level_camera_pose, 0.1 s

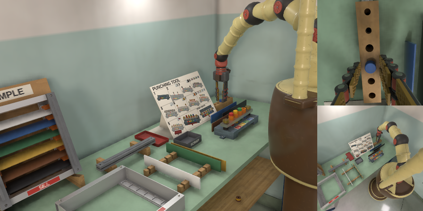R 365 595 1775, 0 100 -1, 73 0 -69, 36. Base. Camera 1483, -2 33 94, 100 7 0
R591649694500600499573500431036 B500500500

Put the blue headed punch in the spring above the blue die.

R591649694500600499573500431001
